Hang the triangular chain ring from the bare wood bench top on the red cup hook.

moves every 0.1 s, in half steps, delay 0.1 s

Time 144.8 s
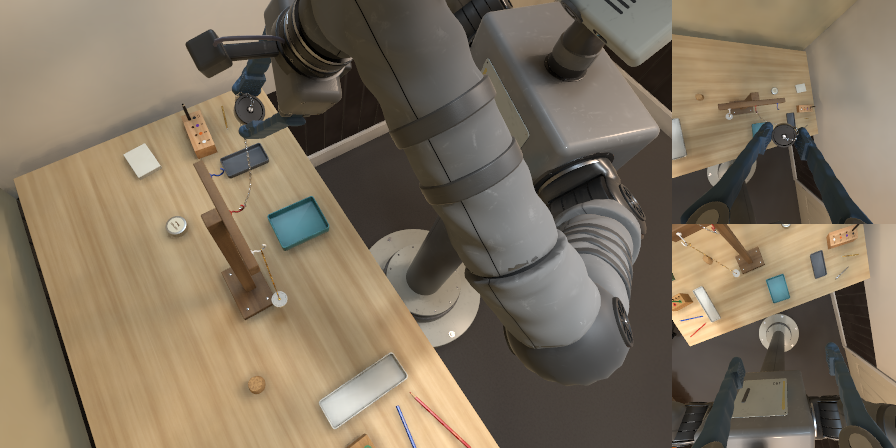C565 R517619384500600500466500594124e514587461 L475604332452584526482461590035e553598267

hold
hold
hold
hold
L501526503498500499500
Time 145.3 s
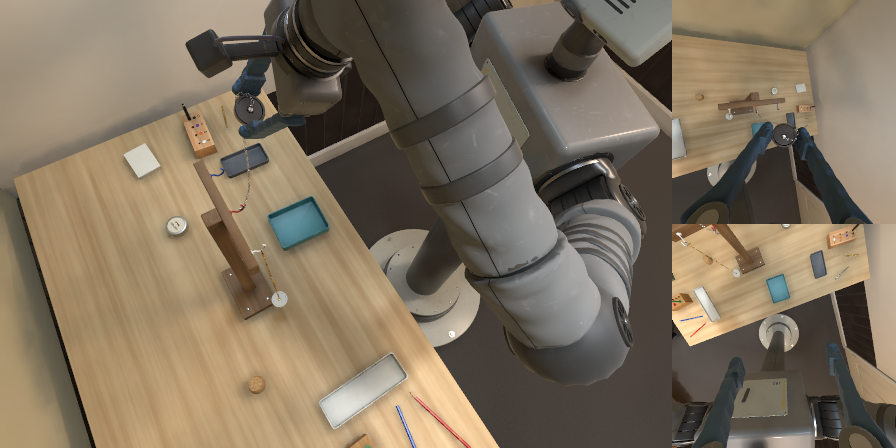C565 R517619384500600500466500594124e514587461 L475604332452584526482461590035e553598267

L503556506494498499500
L505598512489496499500
L507628515488494498500
L507650520486494497500
L507658520486494497500
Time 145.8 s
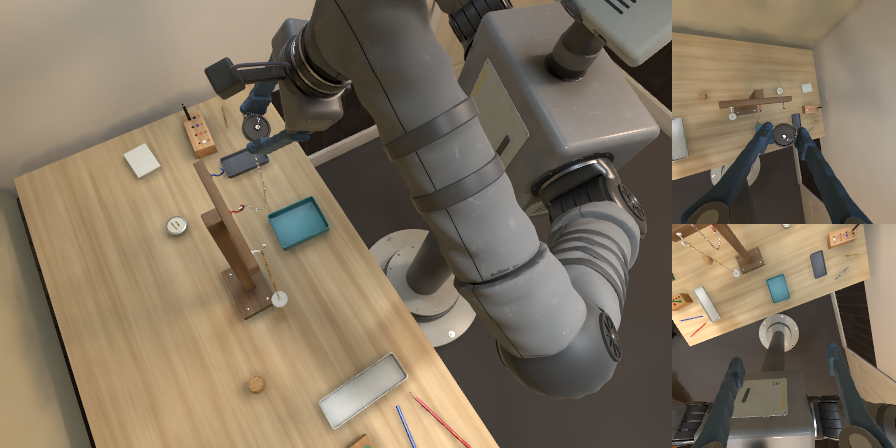C565 R517619384500600500466500594124e514587461 L475617334452585521480466592035e552603264

L509658521486494497500
L509656521484492496500
L507654520483492498500e463550505
L506654519483492498500
L503656515483492498500
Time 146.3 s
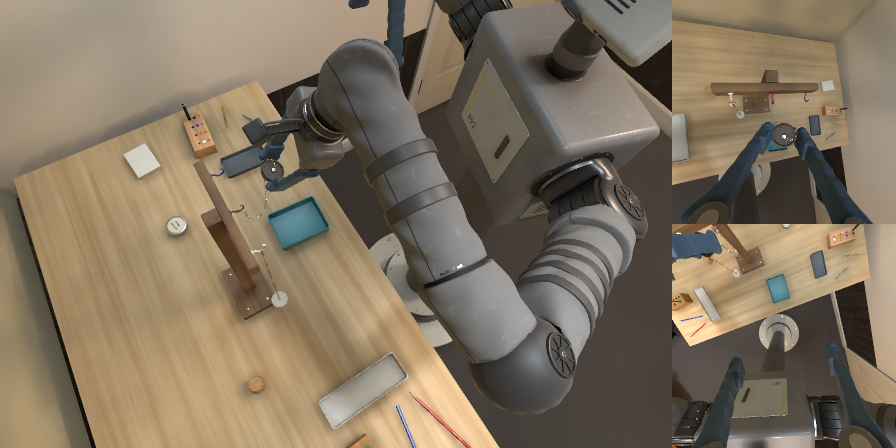C565 R517619384500600500466500594124e514587461 L476649338453588509474476594035e547613261

L501654510483492498500
L498654504483494498500
L496652500485494499500
L490648492485494499500e462562520
L487648491487494499500e462568520
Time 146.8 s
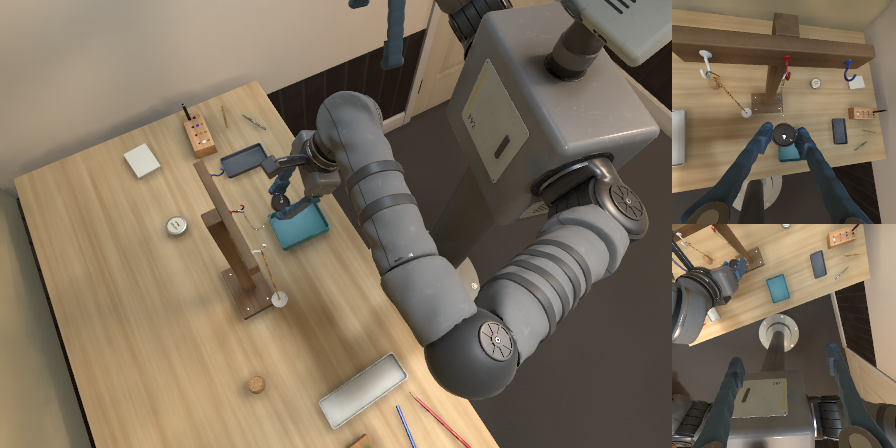C565 R517619384500600500466500594124e514587461 L476681340454589496469488594035e538623265

L481650485488494500500e465576517
L476656482490496501500e471584516
L469666478493496501500
L462672477493498501500
L459664475493498501500
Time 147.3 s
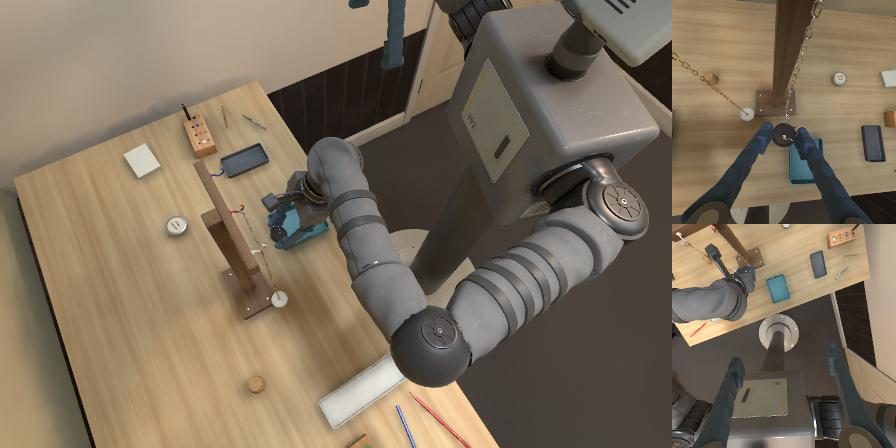C565 R517619384500600500466500594124e514587461 L472713337455588487465496594035e531639269

L460646473
L463616475
L469588478499500502500
L473558483499500502500
L479538488e501532503
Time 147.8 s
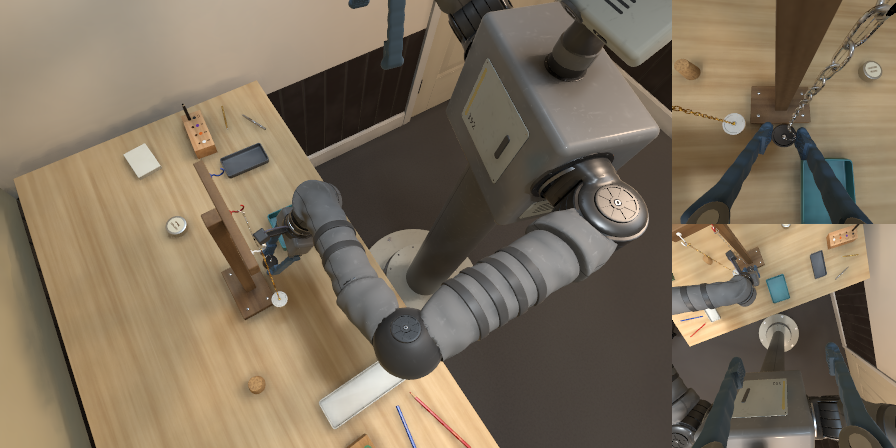C565 R517619384500600500466500594124e514587461 L464741332455588483464500593035e528656272

L486520492
hold
hold
hold
hold
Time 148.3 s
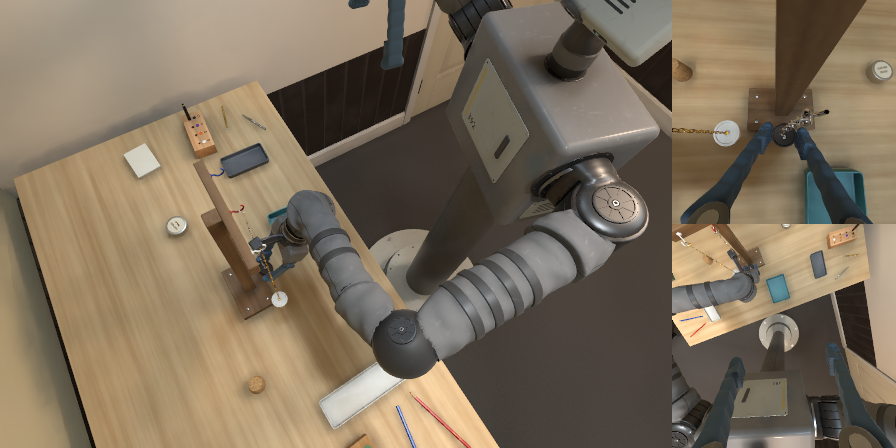C565 R517619384500600500466500594124e514587461 L461746330455587483464500593035e529660273

hold
hold
L500500500500500500517
hold
hold
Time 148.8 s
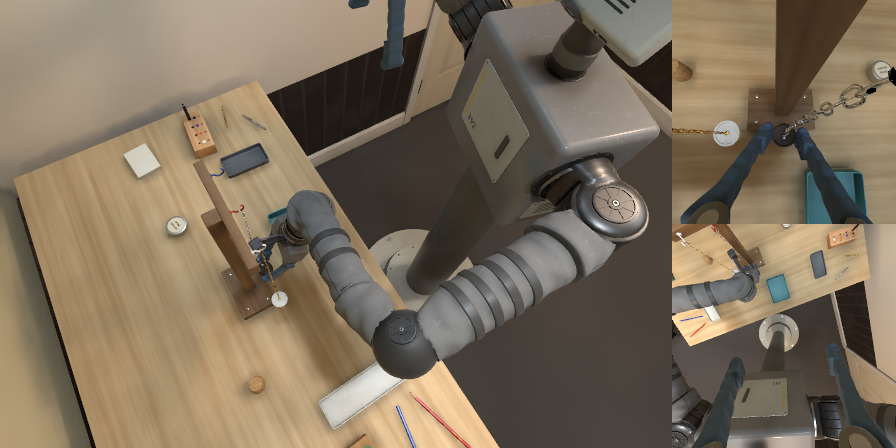C565 R517619384500600500466500594124e514587461 L461746330455587483464500593035e529660273

hold
hold
hold
hold
hold
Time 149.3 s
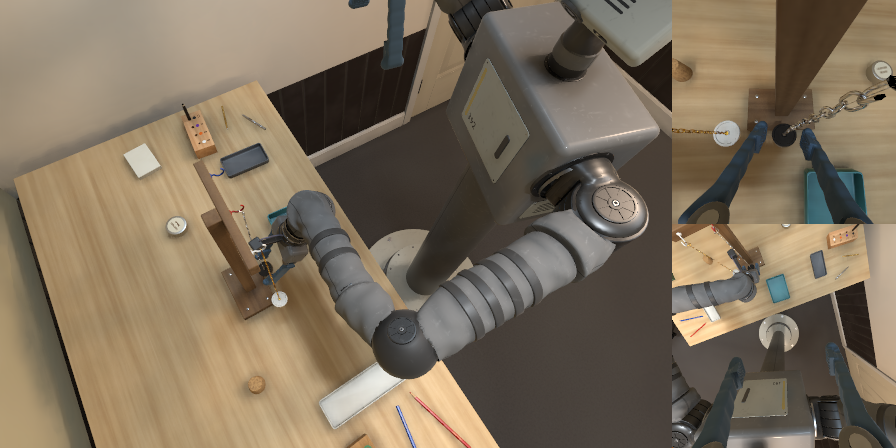C565 R517619384500600500466500594124e514587461 L461746330455587483464500593052e529660273

hold
hold
hold
hold
hold
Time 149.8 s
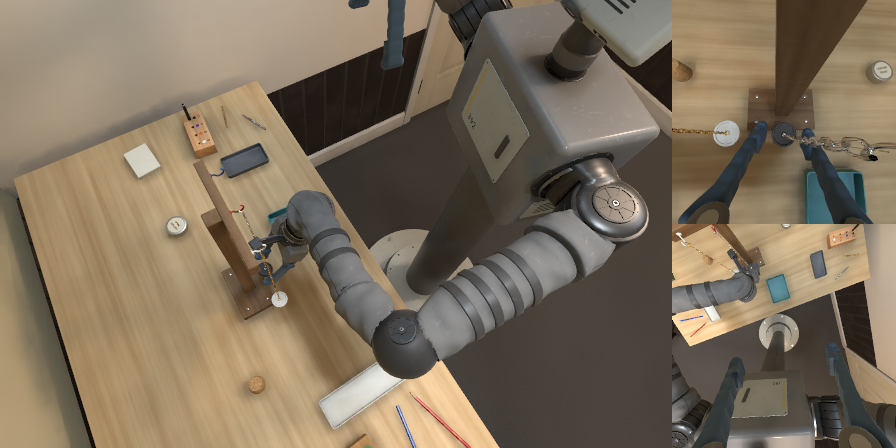C565 R517619384500600500466500594124e514587461 L461746330455587483464500593052e529660273

hold
L517484507e497476501
L533466516e494454503
L559450530e494440503
L576444540e494444506
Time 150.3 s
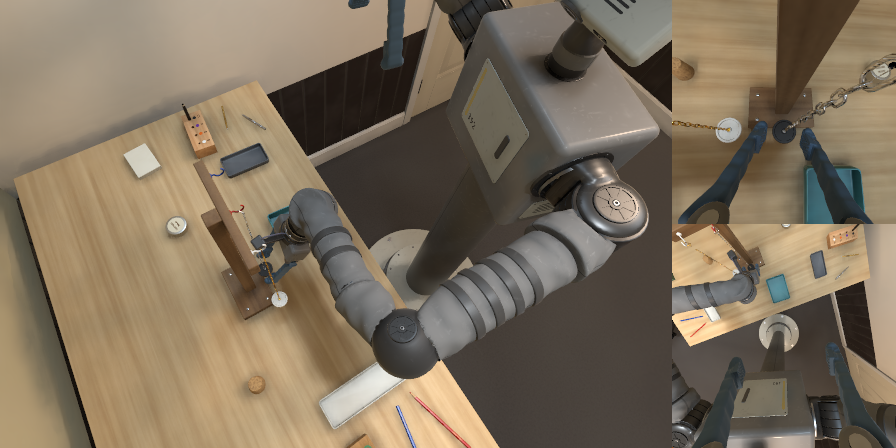C565 R517619384500600500466500594124e514587461 L463744331454587483464500593052e528657273

L580450541
L569460536
L547476523
hold
L509496505
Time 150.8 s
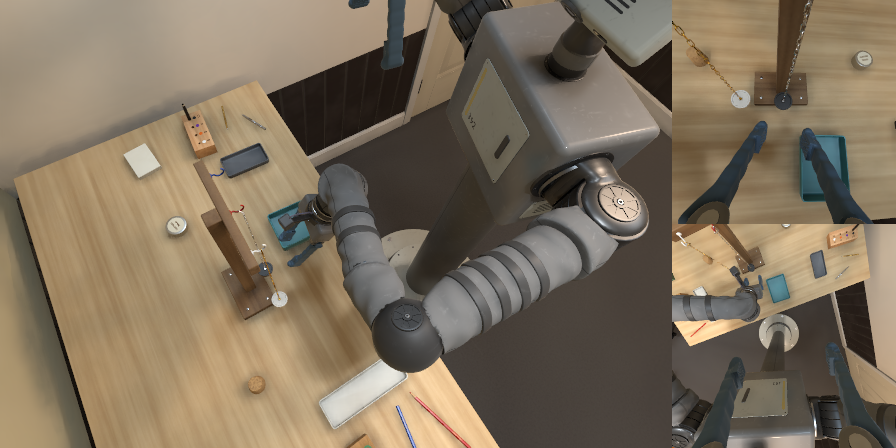C565 R517619384500600500466500594124e514587461 L477735338454587483464500593052e527648274

hold
hold
hold
hold
hold
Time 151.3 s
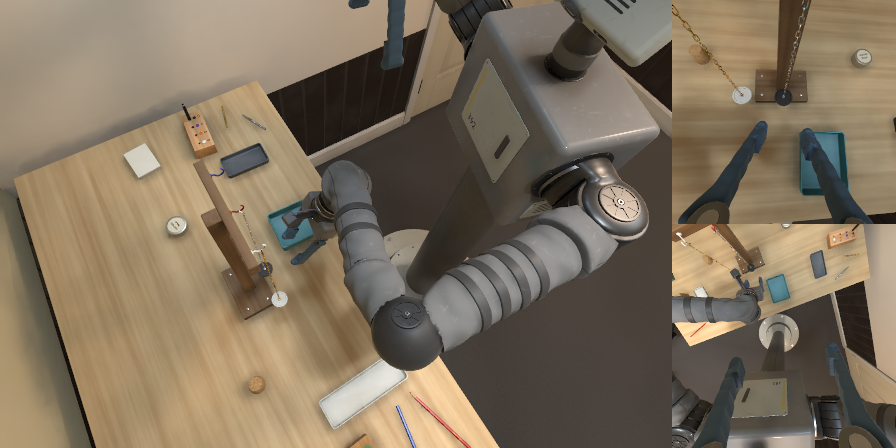C565 R517619384500600500466500594124e514587461 L478734339455587483464500593052e527647275

hold
hold
hold
hold
hold
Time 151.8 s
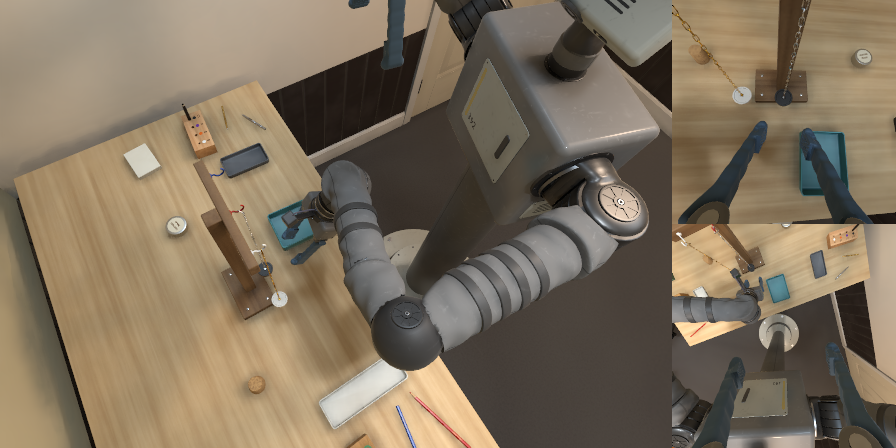C565 R517619384500600500466500594124e514587461 L478734339455587483464500593052e527647275

hold
hold
hold
hold
hold
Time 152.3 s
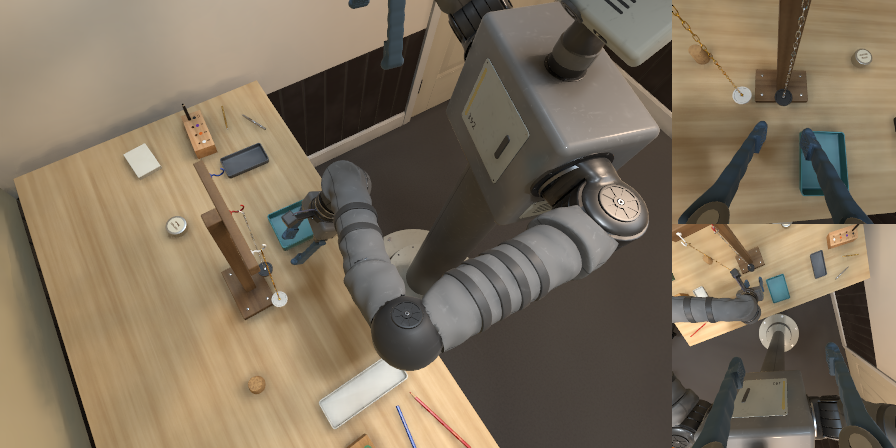C565 R517619384500600500466500594124e514587461 L478734339455587483464500593052e527647275

hold
hold
hold
hold
hold
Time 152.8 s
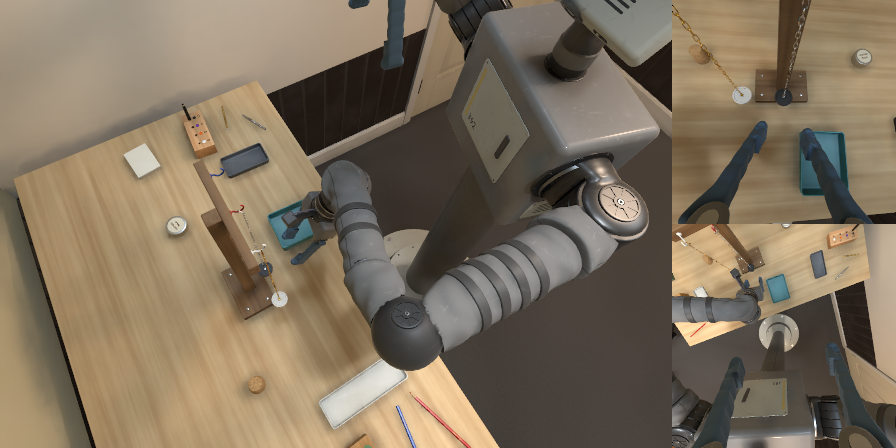C565 R517619384500600500466500594124e514587461 L478734339455587483464500593052e527647275

hold
hold
hold
hold
hold
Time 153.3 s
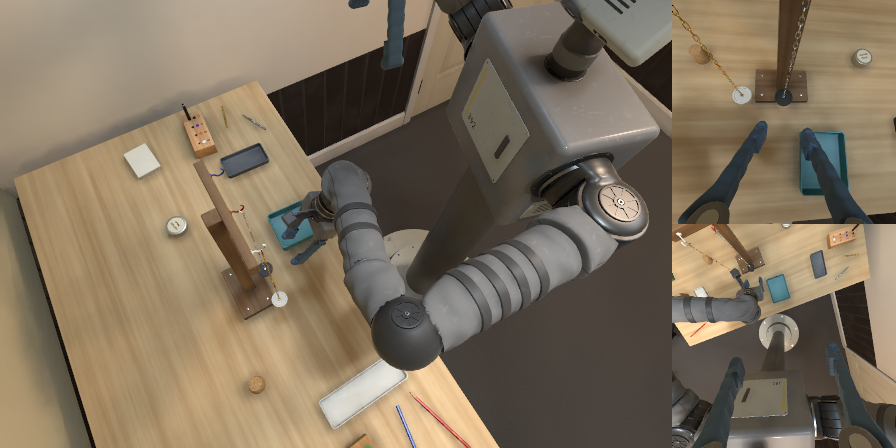C565 R517619384500600500466500594124e514587461 L478734339455587483464500593052e527647275

done
